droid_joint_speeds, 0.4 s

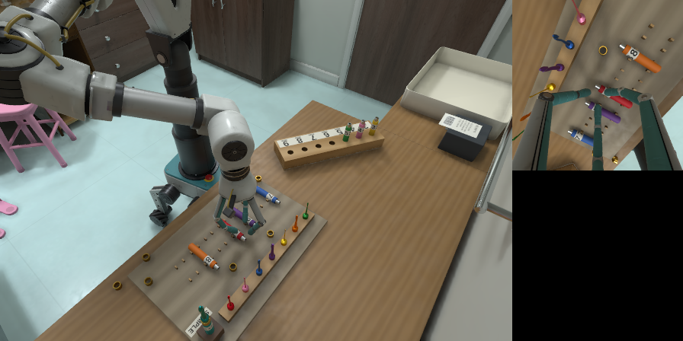R joints 79 72 -104 109 75 -66 -127, 499 -432 53, 5 0 -100, -98 21 -5, 31, tips 0 -22 200, 19 11 200, -19 11 199. Torso joints 395. Base. Camera 724 -790 724, -31 60 -74, 89 45 -1

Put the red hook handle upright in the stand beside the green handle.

[0.00, 0.00, 0.01, -0.05, 0.04, -0.02, -0.06, 0.82, 0.000, 0.000, 0.000, 0.000, 0.000, 0.000, 0.000, 0.000, 0.000, 0.000, 0.000, 0.000, 0.000]
